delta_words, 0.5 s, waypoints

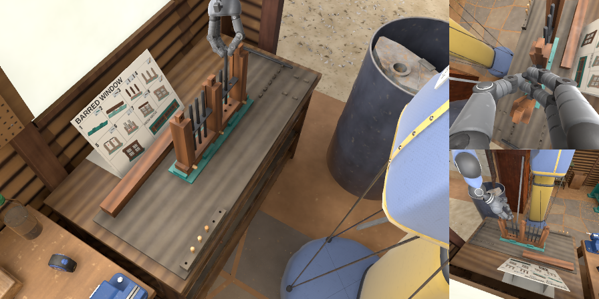R 11 853 978, 7 83 -55, -93 26 28, 0, tips 0 -10 175, 15 13 178, -15 0 174. Base. Camera 1239, 0 83 56, 100 0 0

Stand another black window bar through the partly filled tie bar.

R right 2 down 37 tipaway 0t500517492i500475487m500492496 B500500500
